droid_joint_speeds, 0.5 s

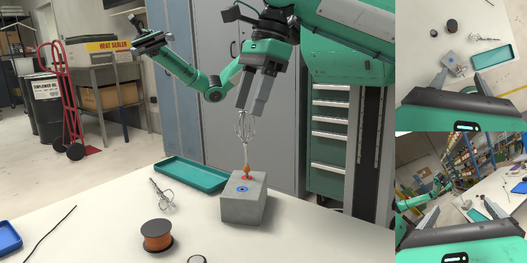R joints 35 42 4 92 -62 80 -33, 618 -345 332, 30 95 -7, 91 -31 -27, 110. L joints 70 27 -55 97 -120 100 35, 674 114 204, 34 -12 -93, -36 -93 0, 67. Torso joints 592. Camera 1069 521 329, -53 -79 -29, -81 58 -9

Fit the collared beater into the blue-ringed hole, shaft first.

[0.00, 0.00, 0.00, 0.00, 0.00, 0.00, 0.00, 0.00, -0.09, -0.02, -0.06, -0.09, -0.09, -0.16, -0.05, 0.80, 0.000]
